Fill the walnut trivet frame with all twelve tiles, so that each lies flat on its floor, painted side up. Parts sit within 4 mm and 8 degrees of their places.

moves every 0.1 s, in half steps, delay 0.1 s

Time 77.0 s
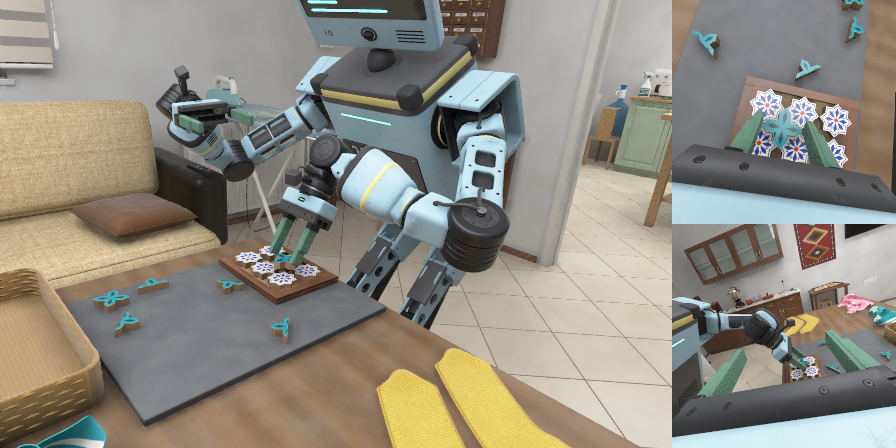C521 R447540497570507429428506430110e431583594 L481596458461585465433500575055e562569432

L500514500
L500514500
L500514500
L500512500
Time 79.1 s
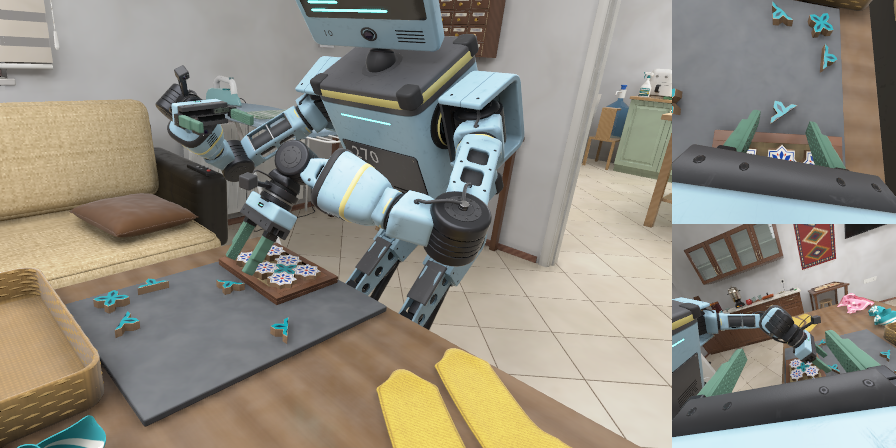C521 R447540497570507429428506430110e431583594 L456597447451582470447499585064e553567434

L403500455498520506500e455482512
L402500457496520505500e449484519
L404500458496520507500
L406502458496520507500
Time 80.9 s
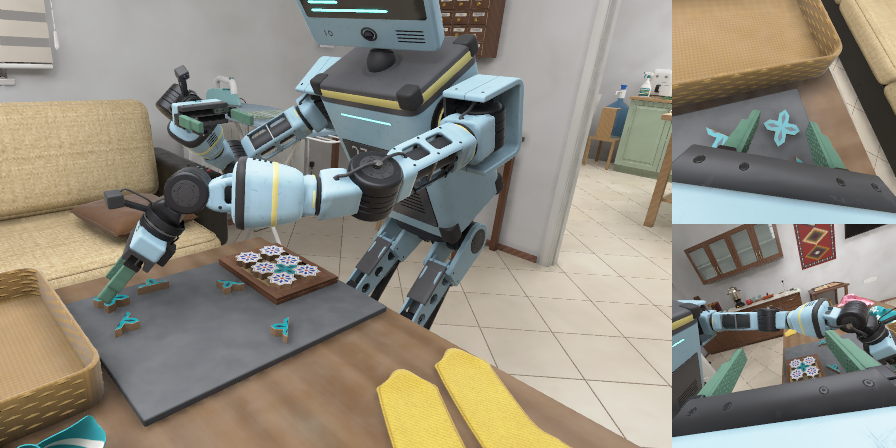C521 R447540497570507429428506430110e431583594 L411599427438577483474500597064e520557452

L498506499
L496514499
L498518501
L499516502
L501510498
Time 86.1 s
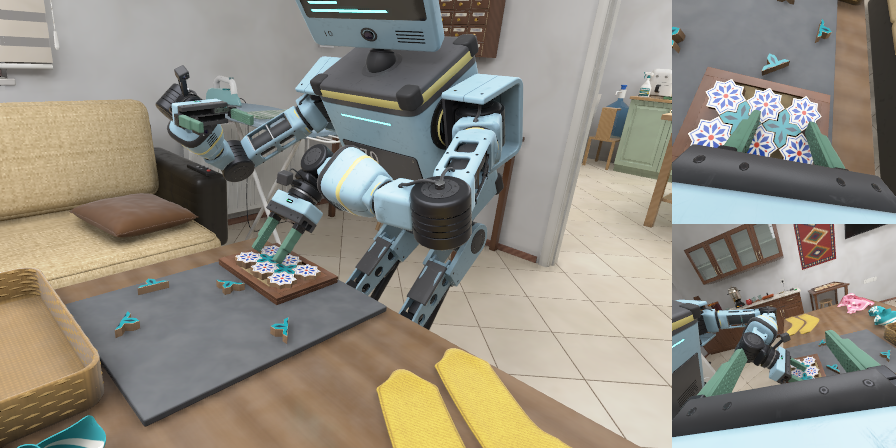C521 R447540497570507429428506430110e431583594 L472600469452577458434500575065e548561434

L500498500
L501488498
L502476492
L507480469501510496500
L510490443502522494497
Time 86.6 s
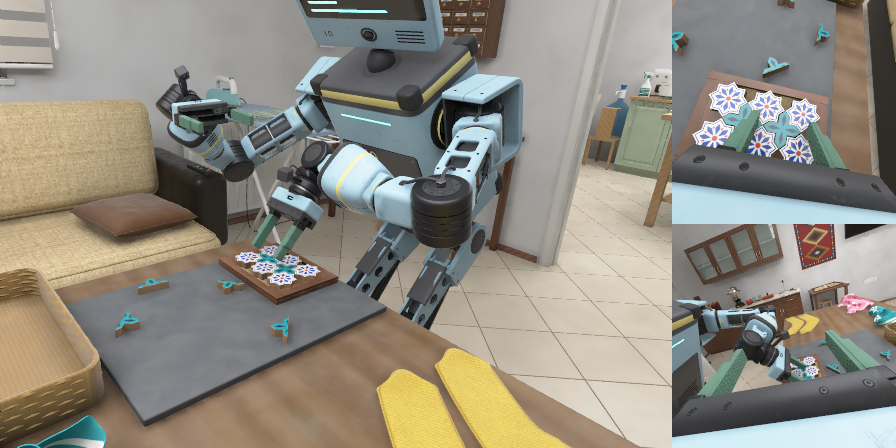C521 R447540497570507429428506430110e431583594 L472597468452577458434500576065e551558431

L514496423504530493500
L517500411505534491500
L518502407505536491500e598464476
L518502407504536493500e590468484
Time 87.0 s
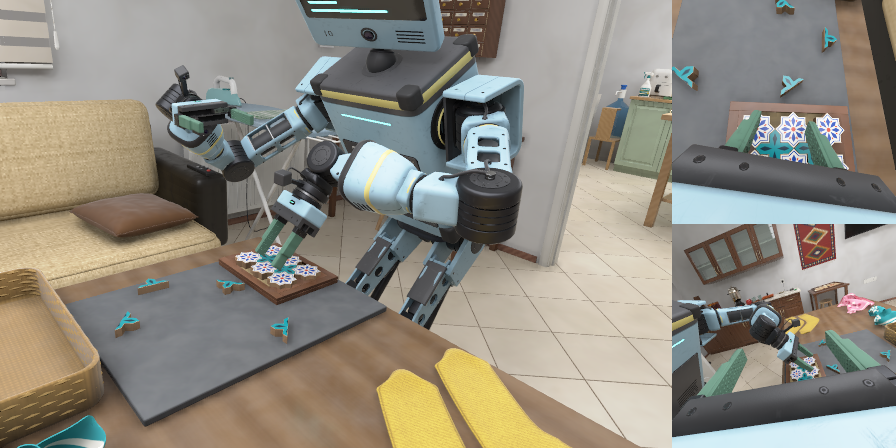C521 R447540497570507429428506430110e431583594 L475596453449580469450501587062e566554426

L520502408504534493500e571470491
L520504408505534491500
L520502410505536491497
L519502418502534492500
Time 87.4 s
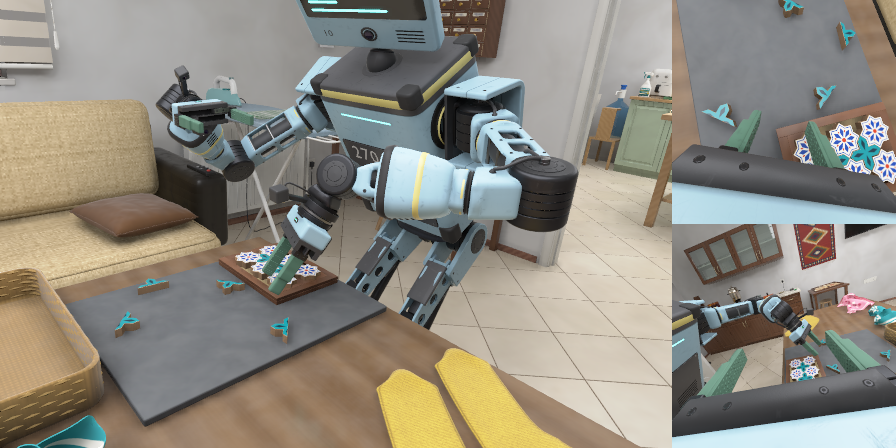C521 R447540497570507429428506430110e431583594 L479597430448585488478500598061e584546423

L516504432502524494500
L511508447501514496500
L510510459
L507510469
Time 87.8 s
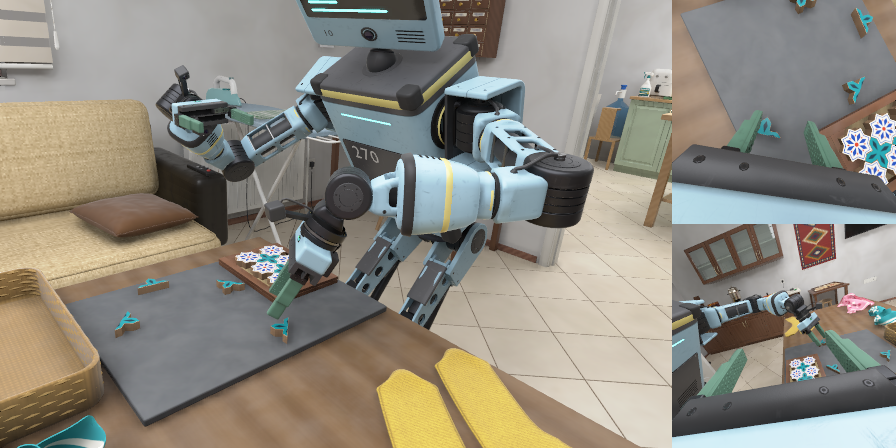C521 R447540497570507429428506430110e431583594 L482598416450587497494499600059e586546424

L504508485
L501506496
L500504500
hold
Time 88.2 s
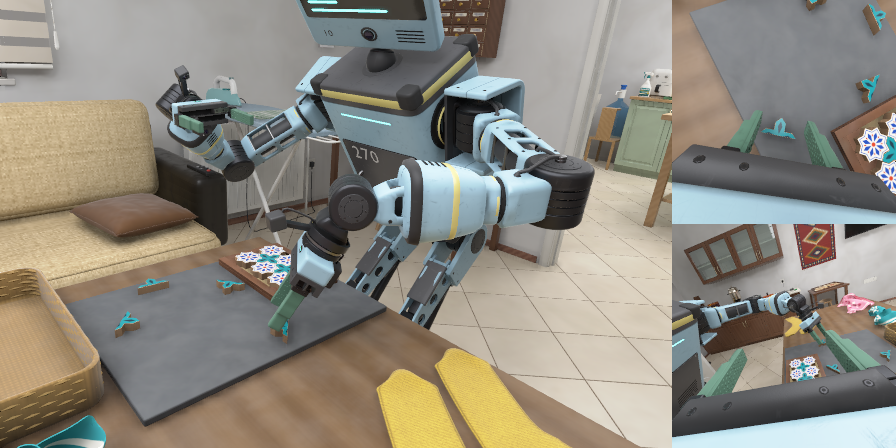C521 R447540497570507429428506430110e431583594 L483600413450587497494500600059e587546424

hold
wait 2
L499508498500502500465
L499516496
L499518498
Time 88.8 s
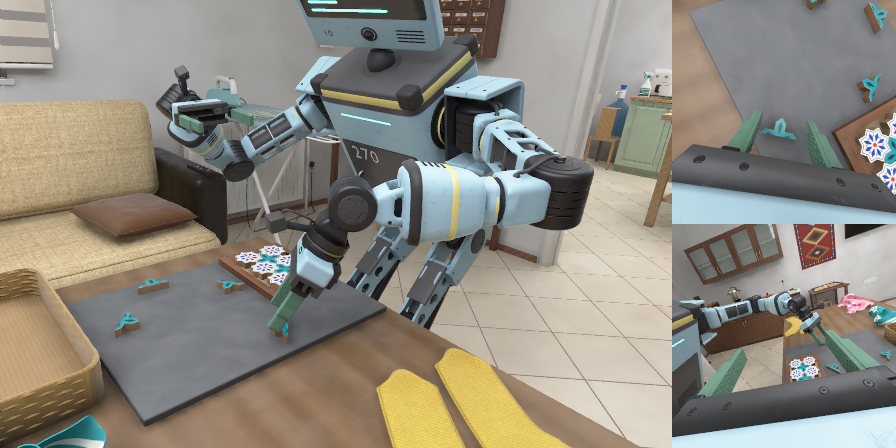C521 R447540497570507429428506430110e431583594 L483600413450587497494500600054e586547424

L500516500
L500510500
hold
L500500500
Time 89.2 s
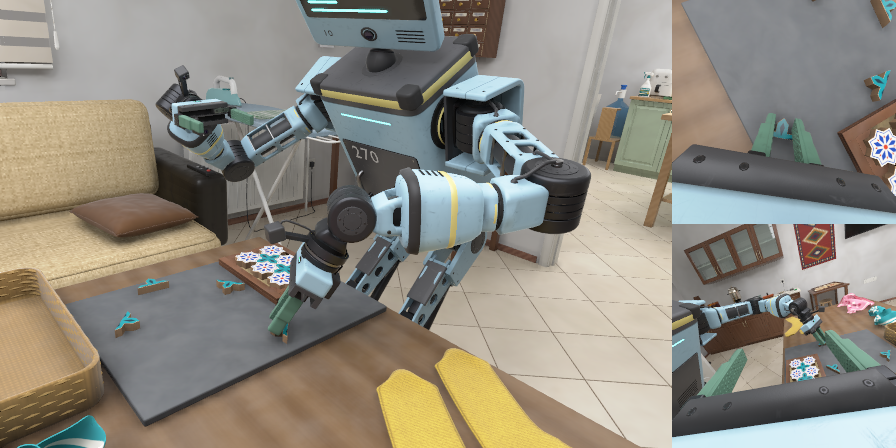C521 R447540497570507429428506430110e431583594 L483604412450587498494500600024e586548424

hold
L500500500500500500488
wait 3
L500498500
L500486500
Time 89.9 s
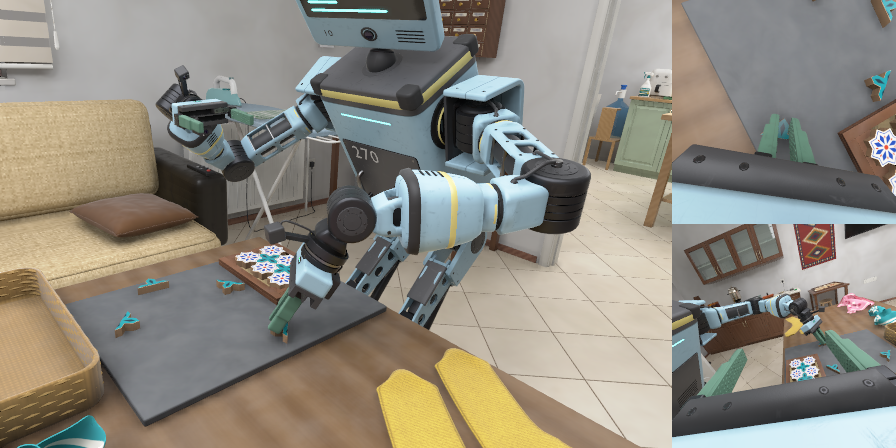C521 R447540497570507429428506430110e431583594 L482604412450587497494500600015e586548424

L499472504500498500500
L498462522500492500500
L497462545500486500500
L496476572500478500500e494488498
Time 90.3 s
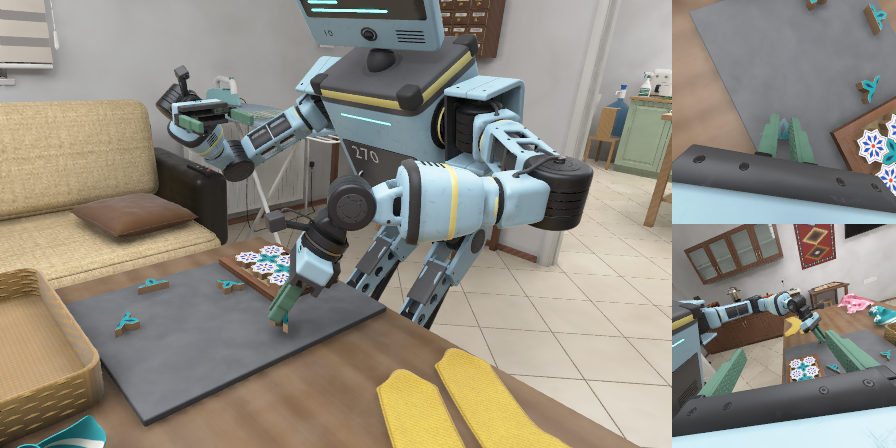C521 R447540497570507429428506430110e431583594 L482597416450587496490500600015e587546424

L494490594500472500500e486494498
L493498604500470500500e467500499
L491498602500468500500
L493498602500466500500
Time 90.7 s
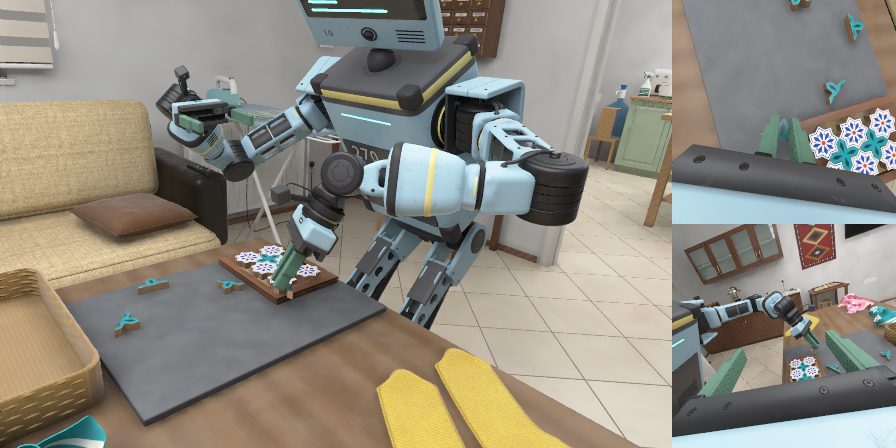C521 R447540497570507429428506430110e431583594 L481595433452587487473500596015e583545423

L493500604500466500500
L492500606500468500500
L495500605502468501500
L496500599502470501500e400512527
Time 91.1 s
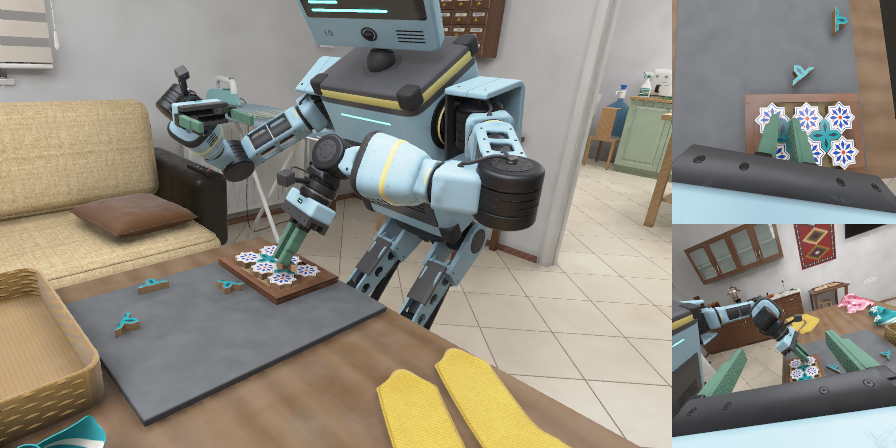C521 R447540497570507429428506430110e431583594 L480595459458587474448500585015e561550426

L495500588500472500500
L496504563500482500500
L498510535500492500500
L501510513500496500500
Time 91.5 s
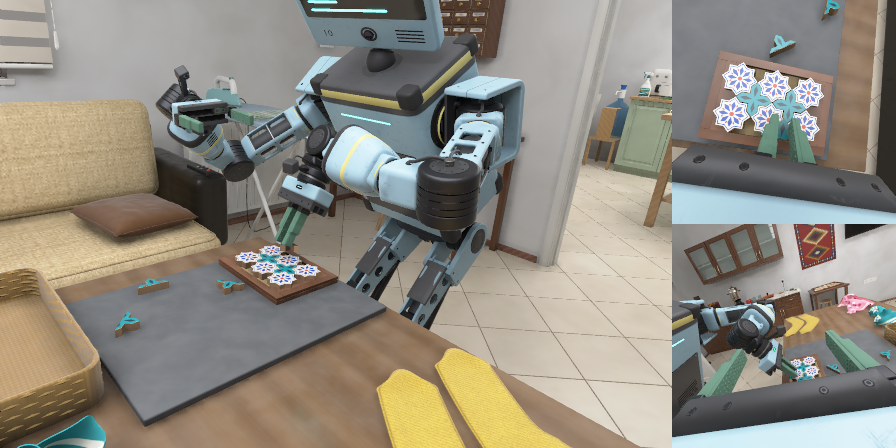C521 R447540497570507429428506430110e431583594 L480595474462587467435500576015e548552431

L501506502
L500504500
hold
hold
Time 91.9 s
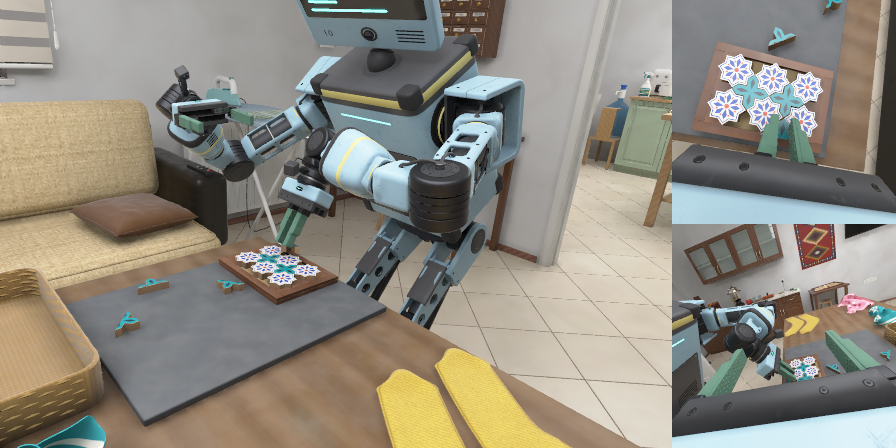C521 R447540497570507429428506430110e431583594 L480597476463587467433500574015e546553432

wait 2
L500502500500502500500
L498506499500504500500
L498512499
L500514500
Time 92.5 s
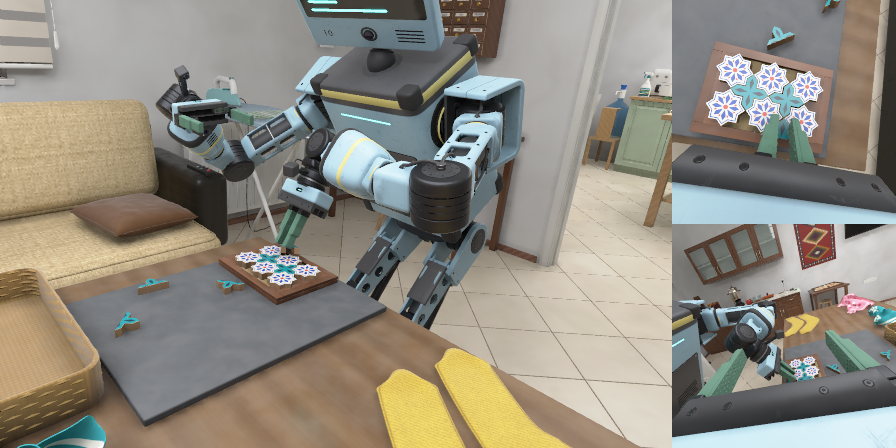C521 R447540497570507429428506430110e431583594 L479597476462587467434500575015e546554432

L502514501
L500512500
L500508500
L500502500
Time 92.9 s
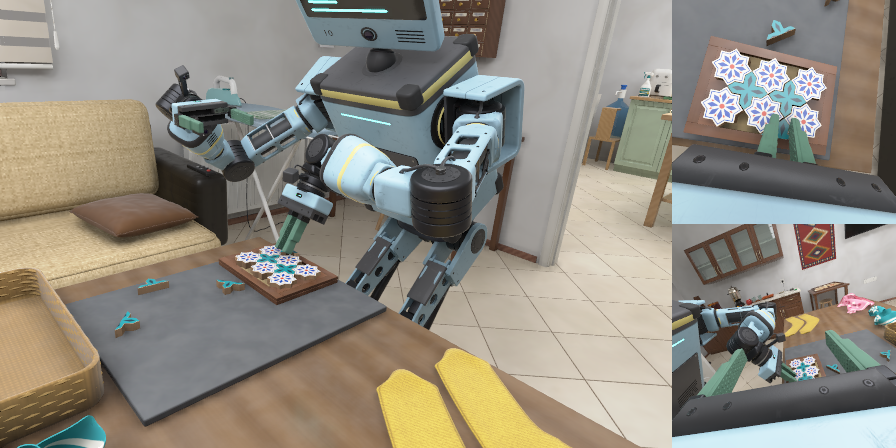C521 R447540497570507429428506430110e431583594 L479600476462587467435500576015e547555432

hold
hold
L500500500500500500509
hold
hold
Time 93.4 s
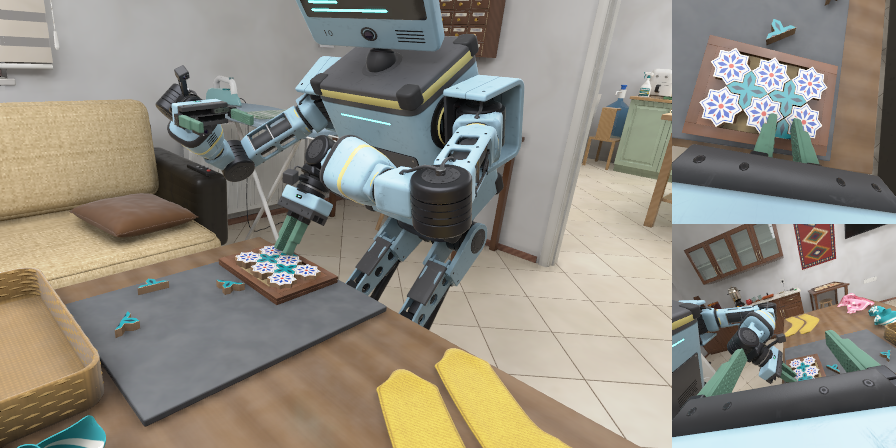C521 R447540497570507429428506430110e431583594 L479601476462587467435500576024e547555432

hold
L500492500
L499480498
L493476490500506500505
L483484479499518502500
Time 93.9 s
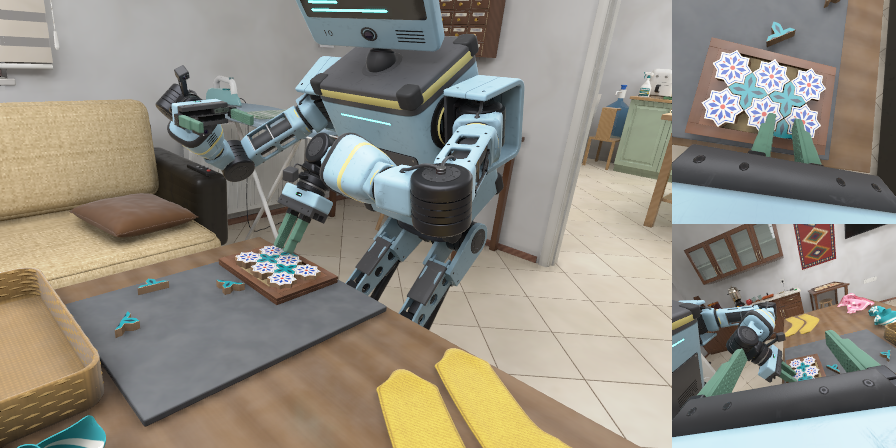C521 R447540497570507429428506430110e431583594 L479598475462587468435500576024e547554432

L477492471499528504508
L473498463499534504500
L470500460499538504506
L468500460499538504500e542482483
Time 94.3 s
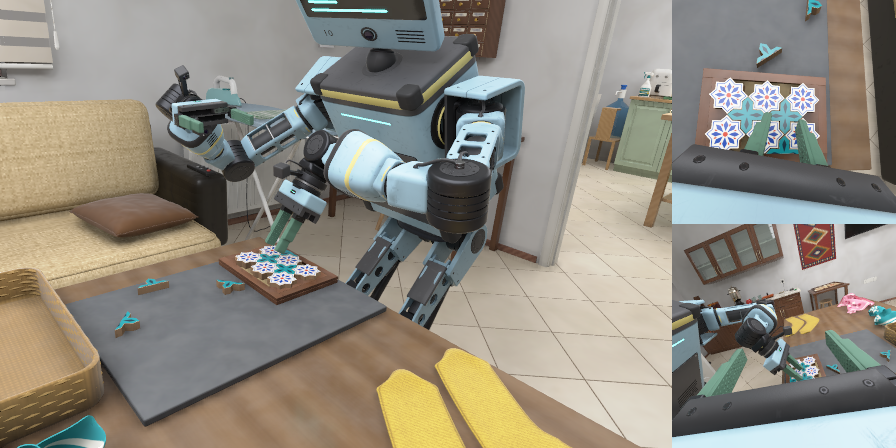C521 R447540497570507429428506430110e431583594 L475597470455586475450499587034e554552429

L468500460498538506506
L470500460498538506500
L472502461501536504506
L472500461501536504500
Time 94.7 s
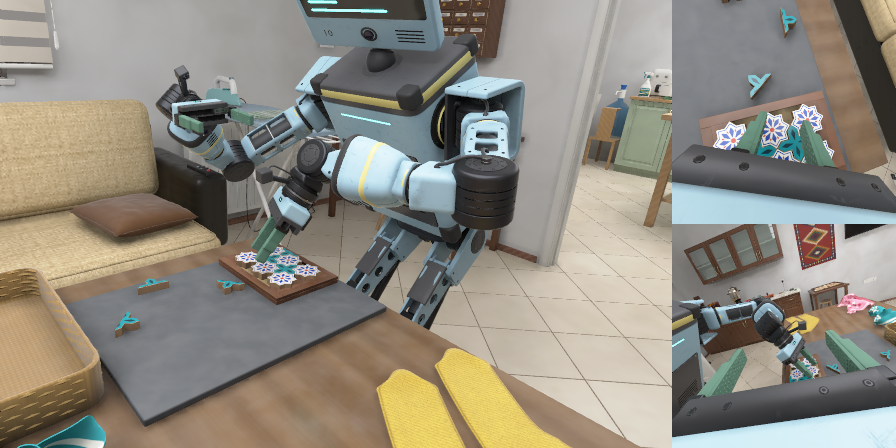C521 R447540497570507429428506430110e431583594 L467597460446583490480499598052e563548426

L473500463499538504505
L476500466498538506500
L476502466499532504500
L476506466499520502500
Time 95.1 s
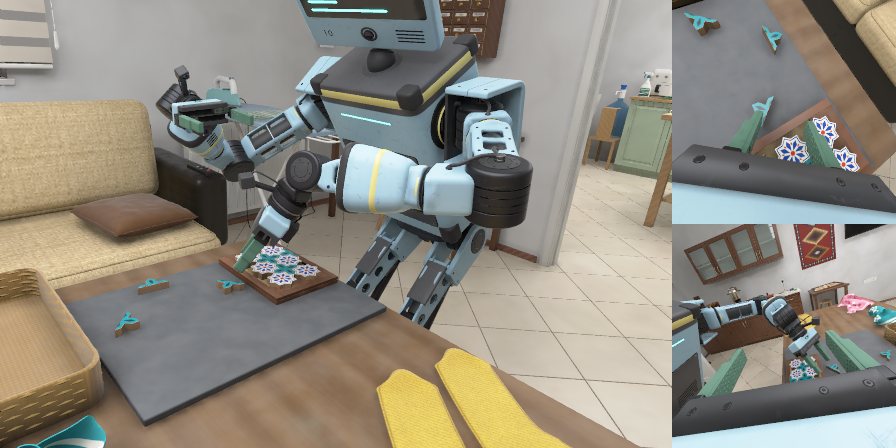C521 R447540497570507429428506430110e431583594 L462597453442582504505499600057e566548425

L476508468499512502500
L479510471e487498502
L487510480500500500503
L495508490
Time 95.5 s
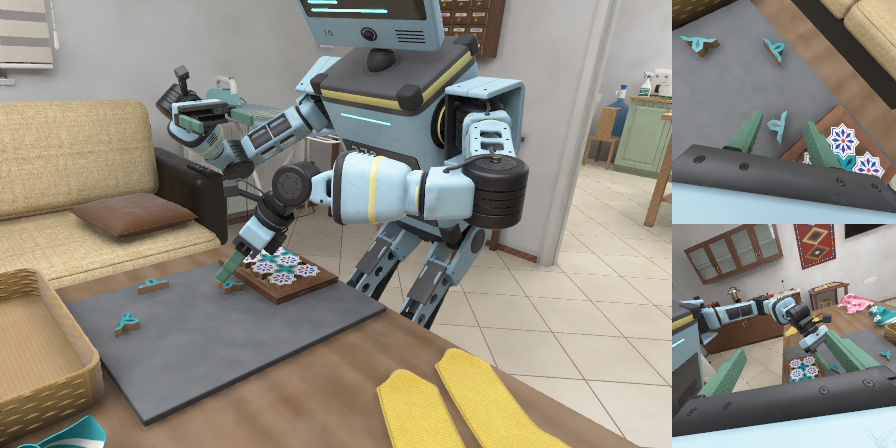C521 R447540497570507429428506430110e431583594 L456598445442581510516499599057e563548425

hold
hold
hold
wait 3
L500508500500502500475
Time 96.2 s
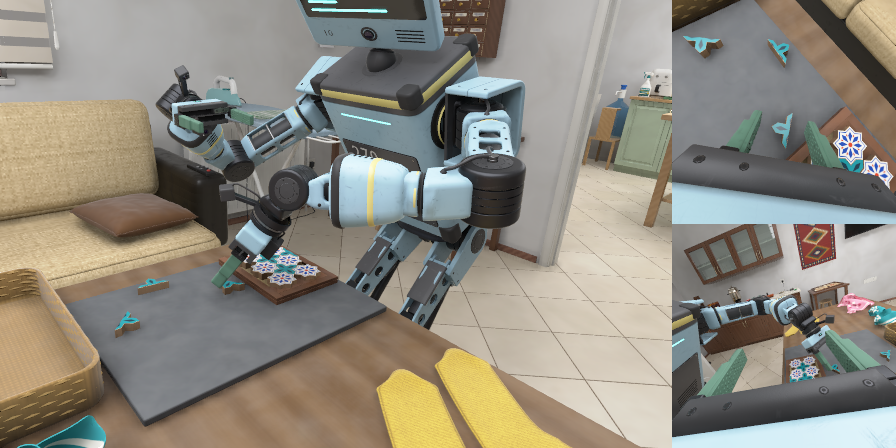C521 R447540497570507429428506430110e431583594 L456599445442581509515499599060e563548425

L501516498
L500518500500502500500
L500516500
L500510500
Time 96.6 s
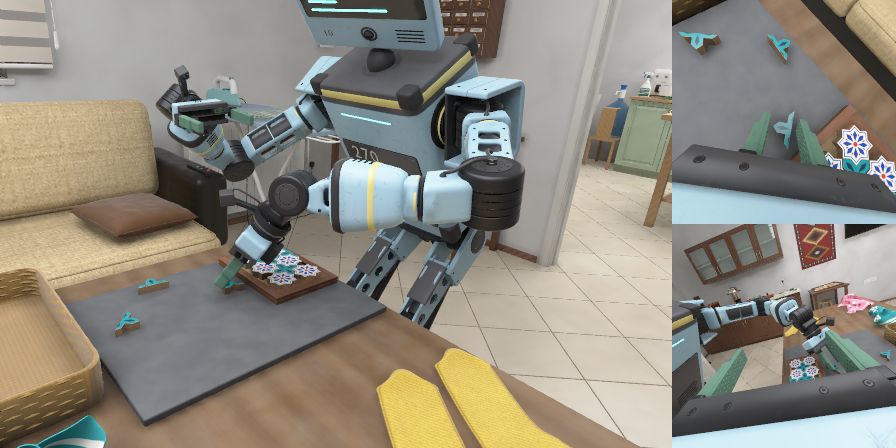C521 R447540497570507429428506430110e431583594 L456602445442581510516499599035e563549426

hold
hold
L500500500500500500488
hold
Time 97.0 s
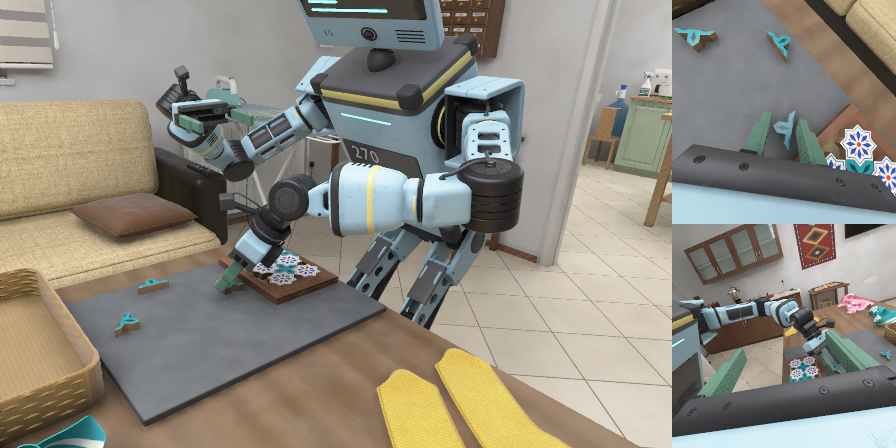C521 R447540497570507429428506430110e431583594 L456603445442581510516499599035e563550426

hold
hold
L500498500
L500484500
L502470501500502500500
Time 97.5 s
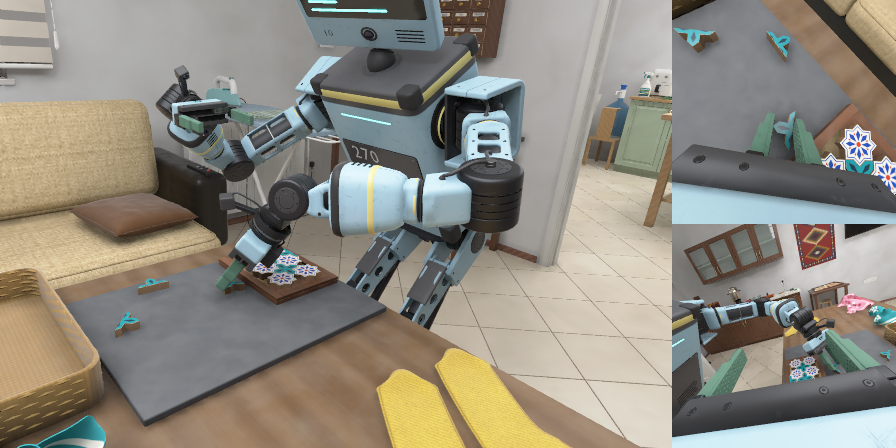C521 R447540497570507429428506430110e431583594 L456603445442581510516499599027e563550426

L516464511500508500500
L531466523500518500500
L546476534500528500500
L557492541500536500500
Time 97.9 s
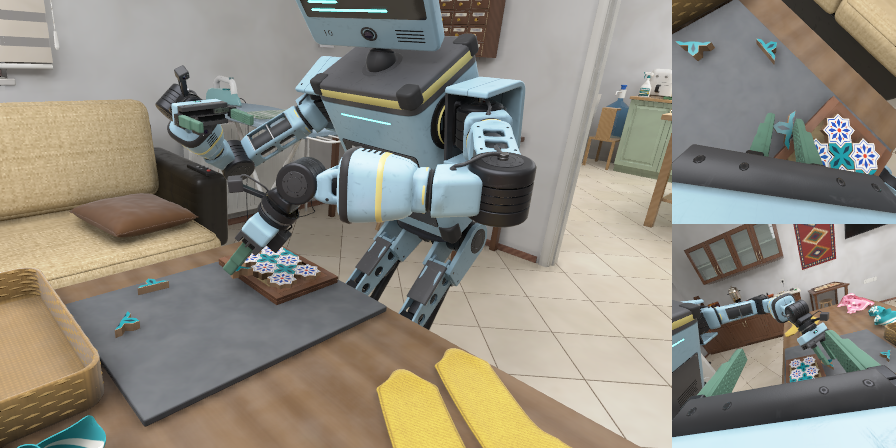C521 R447540497570507429428506430110e431583594 L460595448443581515526500597027e566547425

L564502546500538500500
L566500546502540501500e545498496
L564500546502540499500e540494497
L564500546501538498500
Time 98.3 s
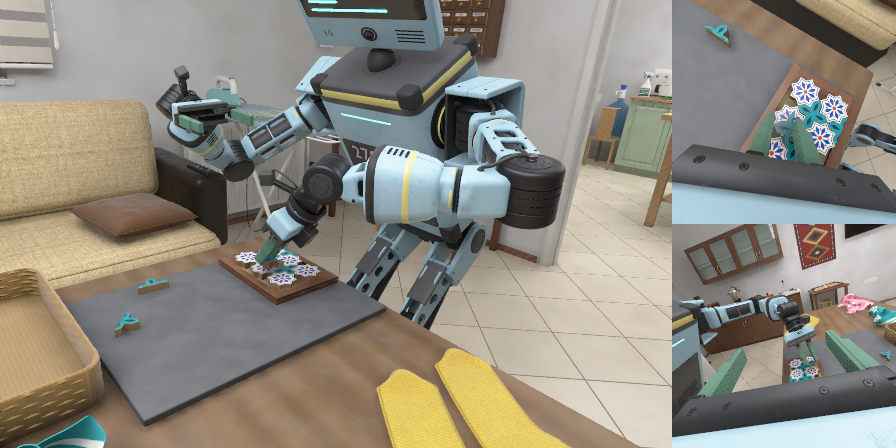C521 R447540497570507429428506430110e431583594 L476595459451581533555500583027e578546423

L562500545501536498500
L557502539500534500500
L540506528502524501500
L524508517502512499500
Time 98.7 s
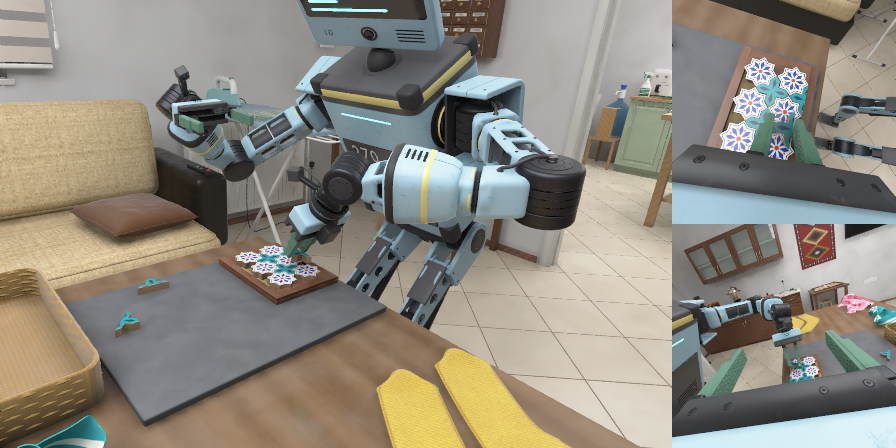C521 R447540497570507429428506430110e431583594 L488595467460581543573500568027e585547424

L510508507501504498500
L502506501
L500504500
L500502500
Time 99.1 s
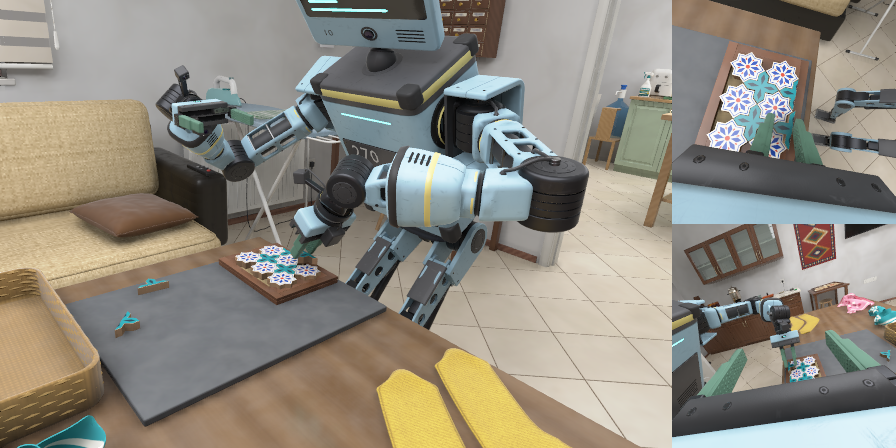C521 R447540497570507429428506430110e431583594 L489597468461581544575499566027e585547424

hold
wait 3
L498502501500498500500
L498508501
L499512502
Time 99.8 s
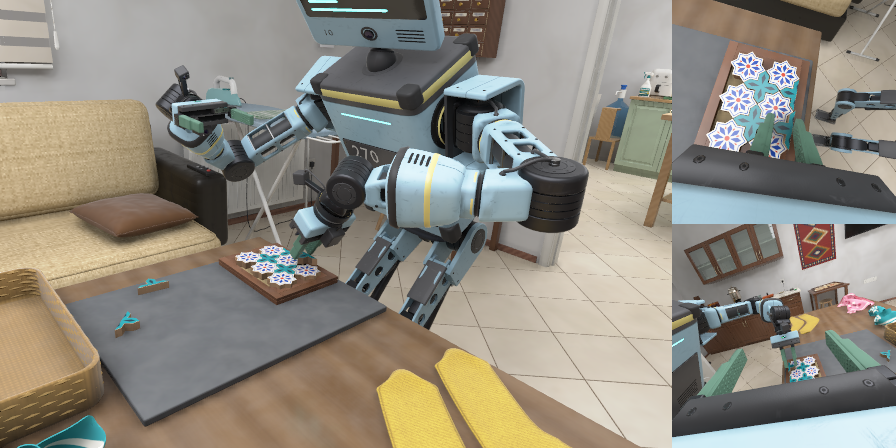C521 R447540497570507429428506430110e431583594 L489598468461581544574499567027e585548424

L500514500
L500514500
hold
hold
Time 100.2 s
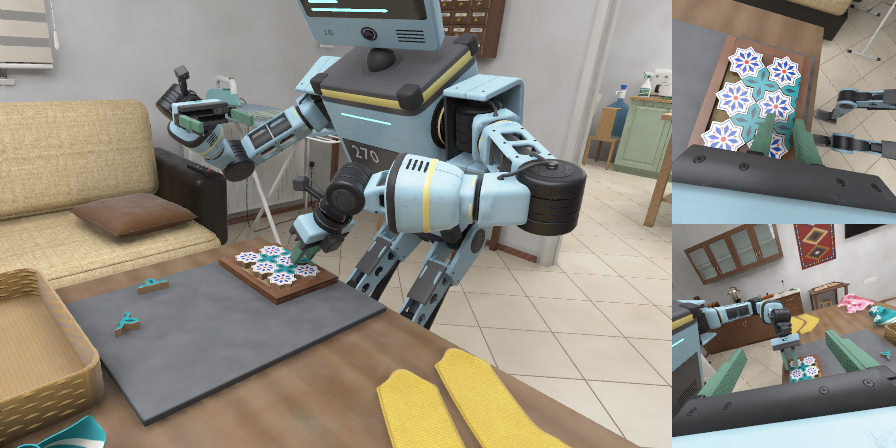C521 R447540497570507429428506430110e431583594 L489600468461581544574499567027e585549424

L500500500
hold
L500500500500500500510
L500500500500500500509
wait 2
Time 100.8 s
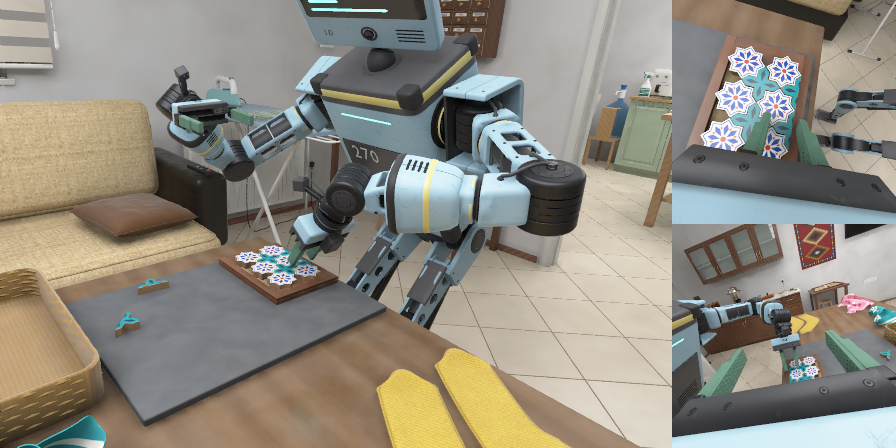C521 R447540497570507429428506430110e431583594 L489600468461581544574499567036e585549424

L500498500
L500488500
L496476499500498500500
L483478495499488502503
L468488489499478502504
